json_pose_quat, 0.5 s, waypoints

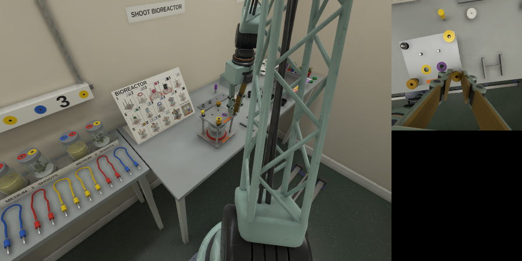R 455 -480 188, 0 0 -100, -26 -97 0, 25. Base. Camera 41 155 738, 54 -48 -69, -67 -74 0
{"arm": {"position": [0.455, -0.480, 0.188], "rotation": [0.001, -0.991, 0.130, 0.001], "gripper": 0.025}, "base": [0.000, 0.000, 0.000]}

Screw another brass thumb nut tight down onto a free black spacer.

{"arm": {"rotation": [0.001, -0.944, 0.329, 0.001], "gripper": 0.023}}
